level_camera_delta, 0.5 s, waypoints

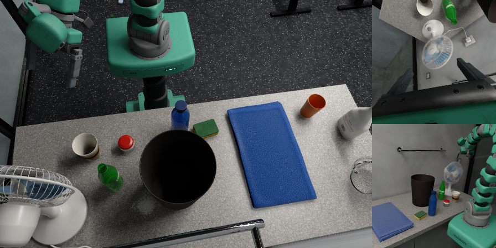R -310 556 394, -28 75 -60, 91 0 -42, 110. Camera 1039, 4 90 43, 100 -4 0

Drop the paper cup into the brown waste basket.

R501627500
